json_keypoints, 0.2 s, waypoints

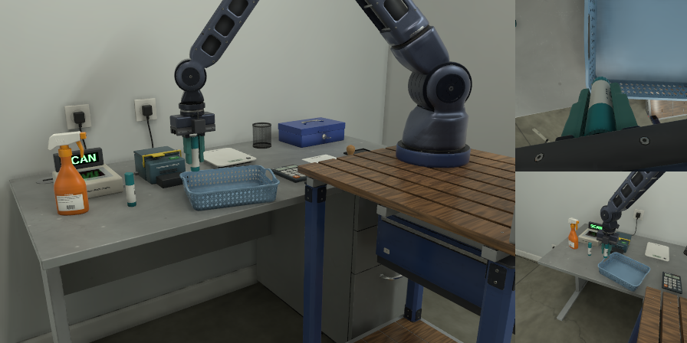R 443 530 142, 0 0 -100, 0 -100 0, 24. Camera -647 1028 464, 80 -52 -29, -54 -84 -1
{"arm": {"points": [442.5, 530.0, 262.0, 442.7, 552.6, 142.1, 442.7, 508.4, 141.9]}}

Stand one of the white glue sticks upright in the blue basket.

{"arm": {"points": [446.4, 481.6, 245.8, 446.4, 491.7, 125.8, 446.4, 471.6, 125.8]}}
